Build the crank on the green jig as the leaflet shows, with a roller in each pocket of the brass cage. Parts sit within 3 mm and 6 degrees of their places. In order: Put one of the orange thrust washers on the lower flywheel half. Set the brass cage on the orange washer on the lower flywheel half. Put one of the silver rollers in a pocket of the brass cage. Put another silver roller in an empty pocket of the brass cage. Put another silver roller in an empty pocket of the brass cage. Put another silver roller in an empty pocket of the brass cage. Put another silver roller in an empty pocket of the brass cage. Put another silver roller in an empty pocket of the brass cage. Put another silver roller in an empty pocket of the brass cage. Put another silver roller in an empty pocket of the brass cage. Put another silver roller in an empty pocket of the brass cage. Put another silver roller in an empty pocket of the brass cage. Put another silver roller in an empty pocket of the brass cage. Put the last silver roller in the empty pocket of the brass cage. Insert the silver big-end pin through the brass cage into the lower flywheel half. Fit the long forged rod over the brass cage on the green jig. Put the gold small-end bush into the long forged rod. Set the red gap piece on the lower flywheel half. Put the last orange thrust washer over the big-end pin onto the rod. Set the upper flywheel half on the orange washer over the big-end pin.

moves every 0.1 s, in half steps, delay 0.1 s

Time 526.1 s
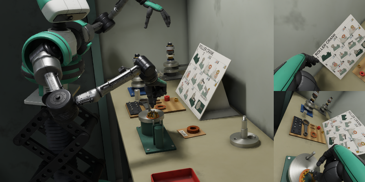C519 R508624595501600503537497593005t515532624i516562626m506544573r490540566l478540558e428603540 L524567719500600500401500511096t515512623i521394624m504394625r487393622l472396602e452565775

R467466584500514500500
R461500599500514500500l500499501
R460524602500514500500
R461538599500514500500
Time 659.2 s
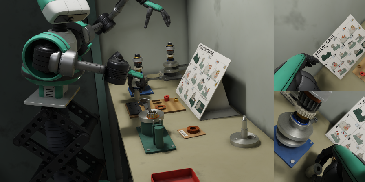C519 R492650704500600500595500531025t515524624i524565625m506563625r490540566l479539559e473596611 L524567720500600500401500511096t515512623i521394624m504394625r487393622l472396602e452566775

Rt500511498i500495499m500496498r500500497
Ri499494498m500495498r500500497l501501497
R502488499
R501470494t501511498r500500497e498510494
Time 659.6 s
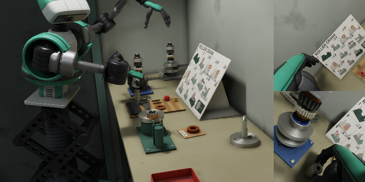C519 R492650704500600500595500531023t515525624i524564625m507563625r490540562l479539555e473596611 L524567719500600500401500511096t515512623i521394624m504394625r487393622l472396602e452566775

R502450480t501512497r500500497l500500498e500508477
R504434454t501511498l500500498
R510428429t501513497i499493498m499494498r500501497l500500498
R511430410t501514497l500501498
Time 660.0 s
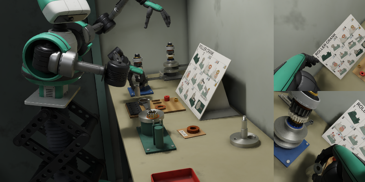C519 R493639698500600500595500531023t515525624i523564625m507563625r490540559l479540553e474595602 L524567720500600500401500511096t515512623i521394624m504394625r487393622l472396602e452566775

R512436402t502516496i499492498m499493498
R513440396r499501499e494474401
R514444395l500501499e485472400
R513448393t501515496m500493497r499501499e476474397
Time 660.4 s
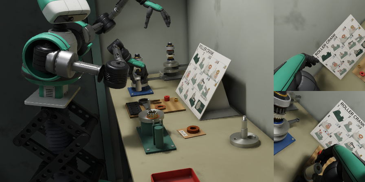C519 R495627679501600501595499531023t515526624i524565625m506562625r490541557l479541551e472591583 L524567720500600500401500511096t515512623i521394624m504394625r487393622l472396602e452566775

R513452391e467478399
R513454391e458480398
R515458389e449480403
R514460388e439478406
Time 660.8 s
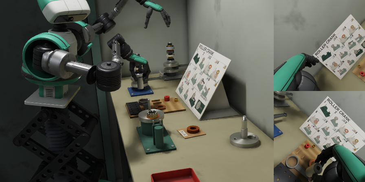C519 R498618657501600501595499531023t515526624i524564625m506562625r490542556l478541551e464587562 L524567719500600500401500511096t515512623i521394624m504394625r487393622l472396602e452566775

R514464388e431480409
R514466388e425480417
R515470386e420482423
R514474385e413480431
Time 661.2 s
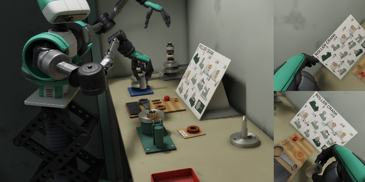C519 R501611634501600500595499531023t515526624i524564625m506562625r490542556l478541551e449583545 L524567719500600500401500511096t515512623i521394624m504394625r487393622l472396602e452566775

R514480385500500503500e411482438
R516482384e409480449
R516494384
R514504385
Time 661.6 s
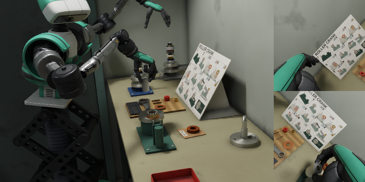C519 R504607610500600500595500531023t515526624i524564625m506562625r490542556l478541551e430579534 L524567719500600500401500511096t515512623i521394624m504394625r487393622l472396602e452565775

R513524396
R512544412
R509554437
R504552466
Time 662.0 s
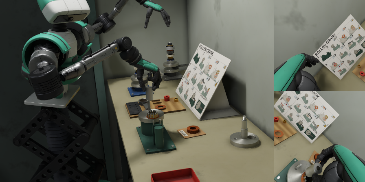C519 R506614590499600500595501531023t515526624i524564625m506562625r490542556l478541551e417578530 L524567719500600500401500511096t515512623i521394624m504394625r487393622l472396602e452566775

R501536489
R499516498
hold
hold
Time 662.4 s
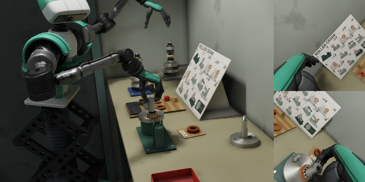C519 R507620587499600500595501531023t515526624i524564625m506562625r490542556l478541551e415578530 L524567719500600500401500511096t515512623i521394624m504394625r487393622l472396602e452565775

hold
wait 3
R500498500502500499500
R502498499505500496500
R502500499
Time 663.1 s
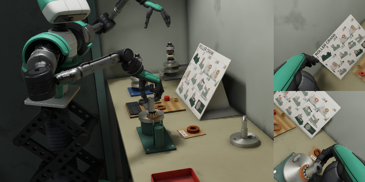C519 R507620587500600501595500531023t515526624i524564625m506562625r490542556l478541551e414578530 L524567719500600500401500511096t515512623i521394624m504394625r487393622l472396602e452565775

R500504500
R499508498
R497510500
R498510501
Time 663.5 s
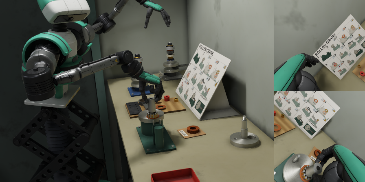C519 R507622587501600502595498531023t515526624i524564625m506562625r490542556l478541551e414578530 L524567719500600500401500511096t515512623i521394624m504394625r487393622l472396602e452565775

R498510501t500515496i499491497r500501500
R500510500
R500510500
R498510501
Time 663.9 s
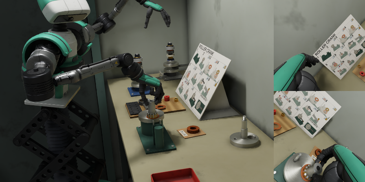C519 R507624587501600502595498531022t514526624i524564625m506562625r490543556l478541551e414579530 L524567719500600500401500511096t515512623i521394624m504394625r487393622l472396602e452565775

R498510501
R498510501
R500510500
R500510500
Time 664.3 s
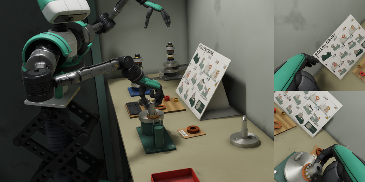C519 R507627587501600502595498531022t514526624i524564625m506562625r490543556l478541551e414579530 L524567719500600500401500511096t515512623i521394624m504394625r487393622l472396602e452565775

R499512498
R499510498
R500508500
R498510501
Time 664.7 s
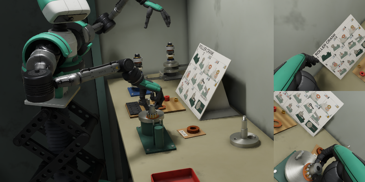C519 R507629587501600502595498531022t514526624i524564625m506562625r490543556l478541551e414580530 L524567719500600500401500511096t515512623i521394624m504394625r487393622l472396602e452565775

R498510501
R498508501
R500502500
hold
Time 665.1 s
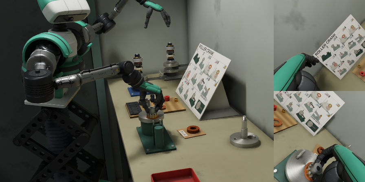C519 R507631587501600502595498531022t514526624i524564625m506562625r490543556l478541551e414580530 L524567719500600500401500511096t515512623i521394624m504394625r487393622l472396602e452565775

hold
R499502498t501508498i499496499m500497499
Rt500501500i500499500m500499500
Rt500499500i500501500m500501500
R500500500t500498500i500502500m500502500
Rt500498500i500502500m500502500
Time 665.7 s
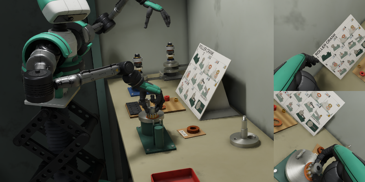C519 R507631587501600502595498531026t514524624i524566625m506564625r490543556l478541551e414580530 L524567720500600500401500511096t515512623i521394624m504394625r487393622l472396602e452565775

Rt500497500i500503500m500503500
Rt500494500i500507500m500511500r500499502l500500502
Rt501496500m500512500r500498506l500499503
Rt501498500m500508500r500499505l501498506
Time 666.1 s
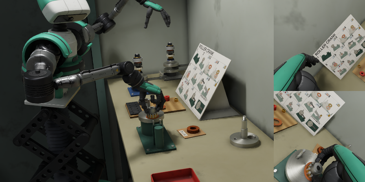C519 R507631587501600502595498531038t514519624i524572625m506573625r490542558l478541552e414580530 L524567719500600500401500511096t515512623i521394624m504394625r487393622l472396602e452565775

Rm500501500l500499503
Rr500500502
Rr500500502l500500502
R498486501
R499462506r500500502
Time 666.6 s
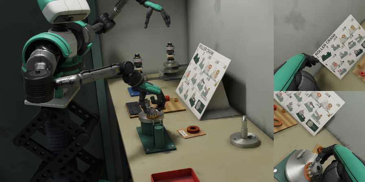C519 R507631587501600502595498531040t515519624i524573625m506574625r490541563l478540556e414580530 L524567719500600500401500511096t515512623i521394624m504394625r487393622l472396602e452565775

R501448527500494500500r500500502l501500502
R503452566500484500500
R504464599500476500500e569516517
R506476615497472500500r500499501l500500501e585518525
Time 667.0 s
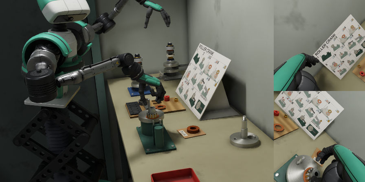C519 R507622596501600502593498537040t515519624i524573625m506574625r490541565l479540559e422581531 L524567719500600500401500511096t515512623i521394624m504394625r487393622l472396602e452566775

R505486618497470500500
R505494618498470501500
R505504613498470501500
R504514606500472500500
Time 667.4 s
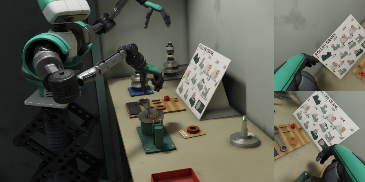C519 R509620619500600501583500556040t515519624i524573625m506574625r490540566l478540559e440586540 L524567719500600500401500511096t515512623i521394624m504394625r487393622l472396602e453566775

R502524584500478500500
R503532556500488500500
R499528528
R500516510
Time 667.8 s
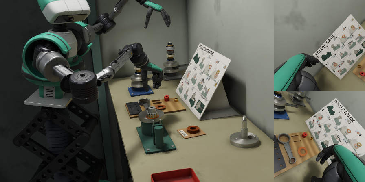C519 R509625635499600499575501566040t515519624i524573625m506574625r490540566l478540559e449591547 L524567720500600500401500511096t515512623i521394624m504394625r487393622l472396602e453566775

R498502501502500499500
hold
hold
R500500500 B500499501
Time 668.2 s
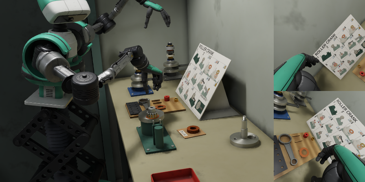C519 R509626635500600500575500566040t515519624i524573625m506574625r490540566l478540559e448591547 L524567719500600500401500511096t515512623i521394624m504394625r487393622l472396602e453566775

B500495508
B500486521
B500476537
B501466551
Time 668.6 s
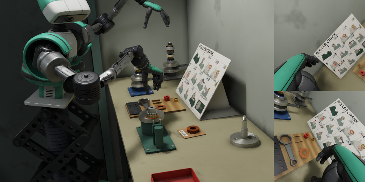C519 R510626637500600500573500569040t515519624i524573625m506574625r490540566l478540559e454591545 L521568722500600500400500508096t515512623i521394624m504394625r487393622l472396602e446566773

B502459562
B502453571
B502450576
B503449578
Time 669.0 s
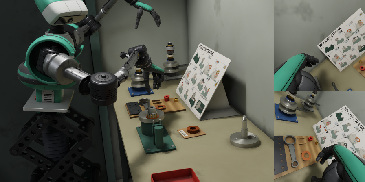C519 R511626640500600500559500581040t515519624i524573625m506574625r490540566l478540559e474591540 L507567725500600500401500490096t515512623i521394624m504394625r487393622l472396602e422566762

B503451575
B502455569
B501462559
B501470547
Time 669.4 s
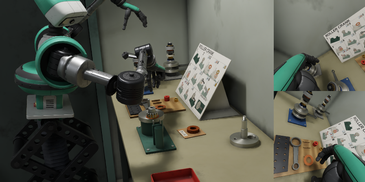C519 R512626644500600500542500591040t515519624i524573625m506574625r490540566l478540559e495591538 L491567726500600500405500470096t515512623i521394624m504394625r487393622l472396602e401566747

B501479533
B500489517
hold
hold
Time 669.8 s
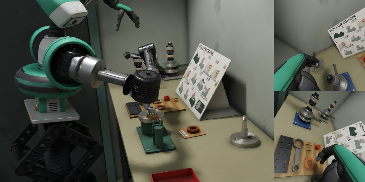C519 R512626646500600500534500594040t515519624i524573625m506574625r490540566l478540559e502591539 L485567726500600500408500462096t515512623i521394624m504394625r487393622l472396602e395566741

hold
hold
hold
hold
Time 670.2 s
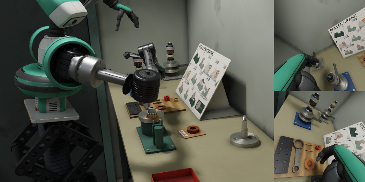C519 R512626646500600500534500594040t515519624i524573625m506574625r490540566l478540559e501591539 L484567727500600500407500462096t515512623i521394624m504394625r487393622l472396602e395566741

hold
hold
R494504512500494500500t500504500i500496500m500496500
R489508521500484500500t501503500i500498500m500499500
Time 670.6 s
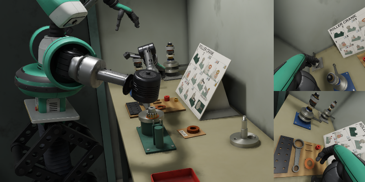C519 R512626646500600500534500594039t515519624i524573625m506574625r490540566l478540559e502591540 L484567727500600500407500462096t515512623i521394624m504394625r487393622l472396602e395566741

R487510525500474500500t501508499i499496499m500496499r500500498l501500499
R490510520500466500500t500502500i500499500m501498500r500500501l501500500
R492512516500460500500t500504499i500497499m500497499r500500499
R493512513500460500500t500499501i500500501m500499501r500500501
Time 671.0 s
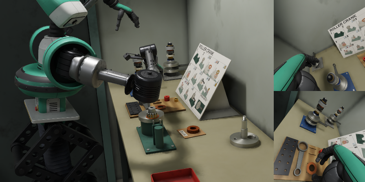C519 R510629651500600500515500599030t515525624i524570625m506570625r490540566l479539559e503593544 L484567727500600500407500462096t515512623i521394624m504394625r487393622l472396602e395566741

R491512515501460502500t500504500i500499500m500499500
R491512515501460502500t500498501i500501501m500501501
R494512515500460500500t500499500
R494510515502460499500
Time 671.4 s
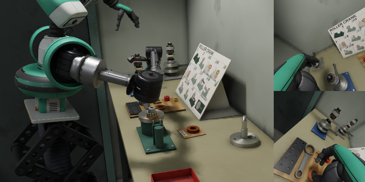C519 R508631654499600500487500599029t515526624i524569626m506570625r490540566l479539559e504594549 L484567727500600500407500462096t515512623i521394624m504394625r487393622l472396602e395566741

R494510515502460499500
R493512513500460500500
R493512513500460500500
R493512513500460500500
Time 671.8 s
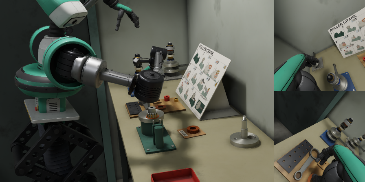C519 R507634657500600500460500591031t515524624i524570626m506570626r490540566l479539559e504596555 L484567727500600500407500462096t515512623i521394624m504394625r487393622l472396602e395566741

R494512515500460500500
R494512515500460500500e505498542
R493512513500460500500
R493512513500460500500
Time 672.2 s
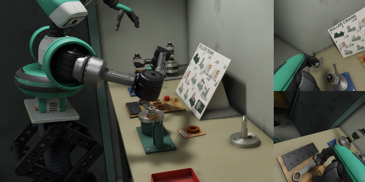C519 R506636660500600500436500576031t515524624i524570626m506570626r490540566l479539559e505597564 L484567727500600500407500462096t515512623i521394624m504394625r487393622l472396602e395566741

R493514513500460500500
R493514513500460500500
R493514513502460499500
R494512515502460499500
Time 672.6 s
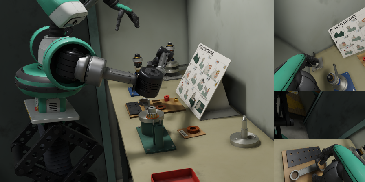C519 R504639662499600500417499555031t515524624i524570626m506570626r490540566l479539559e504598574 L484567727500600500407500462096t515512623i521394624m504394625r487393622l472396602e395566741

R495512514499460498500
R494514512499460498500
R493514513500460500500
R493514513500460500500
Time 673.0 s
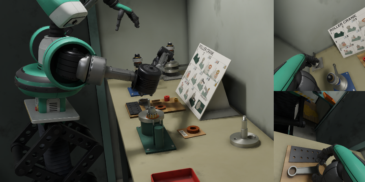C519 R503642665500600500405500530031t515524624i524570626m506570626r490540566l479539559e503597584 L484567727500600500407500462096t515512623i521394624m504394625r487393622l472396602e395566741

R494514512500462500500
R494514512500462500500
R494514512500460500500e484484551
R494516512499462498500
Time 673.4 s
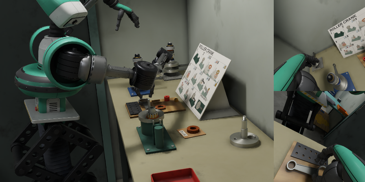C519 R502645668499600500400499503031t515524624i524570626m506570626r490540566l479539559e499595595 L484567727500600500407500462096t515512623i521394624m504394625r487393622l472396602e395566741

R494524512499474498500
R493530513502486499500
R495522507
R498508501500498500500
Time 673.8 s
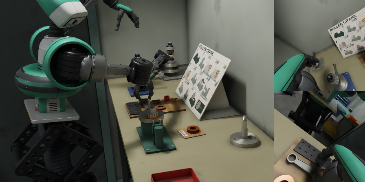C519 R500650670500600500401500486031t515524624i524570626m506570626r490540566l479539559e496595601 L484567727500600500407500462096t515512623i521394624m504394625r487393622l472396602e395566741

hold
hold
hold
hold
R500498500
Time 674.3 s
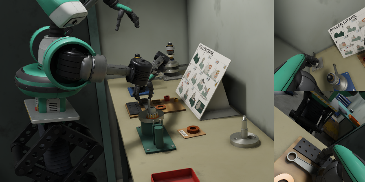C519 R500650670500600500401500486031t515524624i524570626m506570626r490540566l479539559e496595601 L484567727500600500407500462096t515512623i521394624m504394625r487393622l472396602e395566741

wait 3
R498514501e491488507 Le492490499
R498530501500498500500e487486513
R500532500e489490511
R499528498e497502505
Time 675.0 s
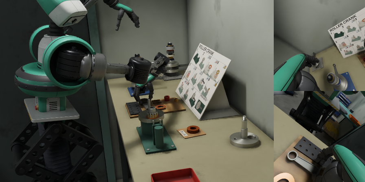C519 R500654671500600500401500485031t515524624i524570626m506570626r490540566l479539559e494593603 L484567727500600500407500462096t515512623i521394624m504394625r487393622l472396602e394564741

R500514500e500502500
hold
Rm500501500
hold
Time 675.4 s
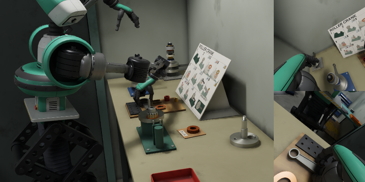C519 R500656670499600500401499485029t515524624i524569626m506569625r490540566l479539559e494593603 L484567727500600500407500462096t515512623i521394624m504394625r487393622l472396602e394565741

hold
Rt500505500i500494500m500496501
Rm500497501
Rt500505500i500494500m500496501
Rt500499500i500494500m500495500
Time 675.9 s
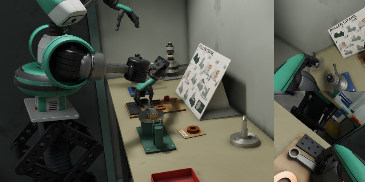C519 R500657670499600500401499485023t515527625i524564626m506566625r490540566l479539559e494593603 L484567727500600500407500462096t515512623i521394624m504394625r487393622l472396602e394565741

Ri500499500m500495500
Rt500506499i499496499m500498499
Rt501517496i499494498m500497498r500500498l500500498
Rt502525492i499490496m500494496r500500497
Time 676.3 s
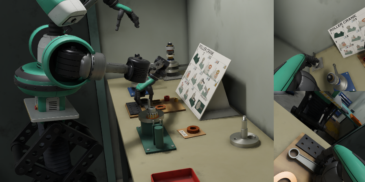C519 R500657670500600500401500485021t515527625i524562626m506564625r490540566l479540559e494593603 L484567727500600500407500462096t515512623i521394624m504394625r487393622l472396602e394565741

Rt502524492m500492496l500500497
Ri498488496m500490496r500500497
R500488500t502522493r500500497l501501498
R500470500l501501498
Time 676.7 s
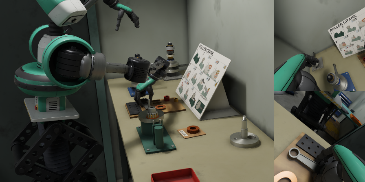C519 R500656670500600500401500485019t515529624i524563626m507564625r490540562l479540556e494593603 L484567727500600500407500462096t515512623i521394624m504394625r487393622l472396602e394565741

R501446494i498487496r500500497l501501498
R500422487
R502410470r500501497l500500498
R504404454e537464440
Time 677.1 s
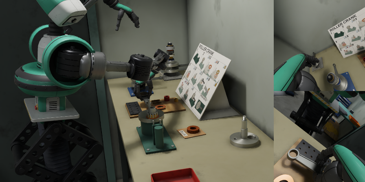C519 R501643668500600500401500485019t515529624i524562626m507564625r490540559l479541554e499589598 L484567727500600500407500462096t515512623i521394624m504394625r487393622l472396602e394565741

R507410434t503522493r500501498l500500498
R506418419
R507432408
R509444401r499501499l500501499e522480402
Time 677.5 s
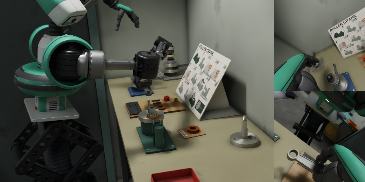C519 R502627653500600501401500485019t515529624i524562626m507564625r490541557l479541552e506584581 L484567727500600500407500462096t515512623i521394624m504394625r487393622l472396602e394565741

R508454397e517466398
R508462393e509466394
R508470390r500501499e499478394
R508478387e490490396
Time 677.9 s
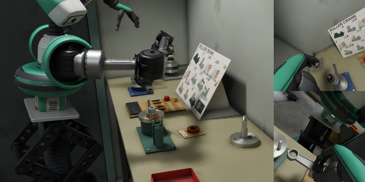C519 R504619632500600501401501485019t515529624i524562626m507564625r490542556l478542551e508578560 L484567727500600500407500462096t515512623i521394624m504394625r487393622l472396602e394564741

R510482386e483494397
R510488386498502501500e475496400
R511494387e469496402
R511500387e462494406
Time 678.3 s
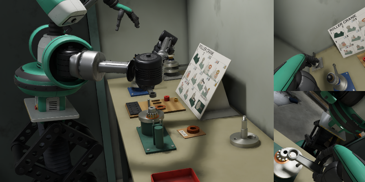C519 R505616609501600501401501486019t515529624i524562626m507564625r490542556l478542551e503577539 L485567727500600500407500462096t515512623i521394624m504394625r487393622l472396602e394564741

R510508386
R510512386t504522493r500501500
R509524394
R508536410
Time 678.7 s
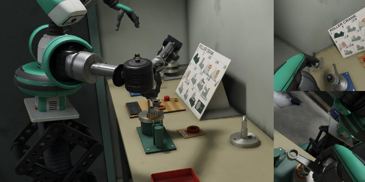C519 R507619586500600501401500486019t516529624i524562626m507564625r490543556l478542551e493577521 L484567727500600500407500462096t515512623i521394624m504394625r487393622l472396602e394564741

R505544438
R502546470
R501534492
R500516500
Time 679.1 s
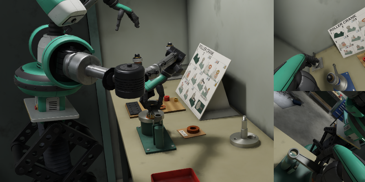C519 R508628578500600500401500486019t516529624i524562626m507564625r490543556l478542551e489578516 L484567727500600500407500462096t515512623i521394624m504394625r487393622l472396602e394565741

hold
hold
hold
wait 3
R500498503498500501500
